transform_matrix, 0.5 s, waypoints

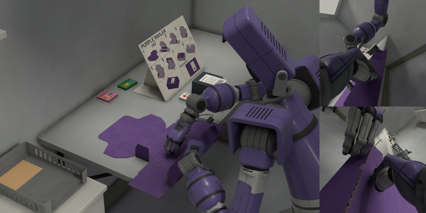R 480 12 15, 16 10 -98, 9 99 11, 0, tips 10 45 120, 22 42 123, 3 53 125, -13 51 122. L 376 27 47, 31 -43 -85, -23 83 -50, 0, tips 15 -43 124, 21 -51 126, 4 -49 125, -12 -49 121. Base. Camera -322 1396 1273, 45 -71 -54, -85 -53 0
right matrix: -0.983 0.092 0.159 0.480 0.108 0.989 0.098 0.012 -0.148 0.113 -0.982 0.015; gripper: 0.000; thumb: 0.010 0.045 0.120; index: 0.022 0.042 0.123; middle: 0.003 0.053 0.125; ring: -0.013 0.051 0.122
left matrix: -0.923 -0.226 0.311 0.376 -0.349 0.833 -0.429 0.027 -0.162 -0.504 -0.848 0.047; gripper: 0.000; thumb: 0.015 -0.043 0.124; index: 0.021 -0.051 0.126; middle: 0.004 -0.049 0.125; ring: -0.012 -0.049 0.121
base: 0.000 0.000 0.000

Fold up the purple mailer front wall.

right matrix: -0.984 0.094 0.151 0.478 0.108 0.990 0.088 0.009 -0.141 0.103 -0.985 0.002; thumb: 0.010 0.043 0.121; index: 0.026 0.052 0.126; middle: 0.003 0.054 0.126
left matrix: -0.924 -0.272 0.270 0.400 -0.365 0.840 -0.402 0.027 -0.117 -0.470 -0.875 0.034; thumb: 0.016 -0.045 0.122; index: 0.021 -0.048 0.124; middle: 0.005 -0.049 0.125; ring: -0.012 -0.051 0.122
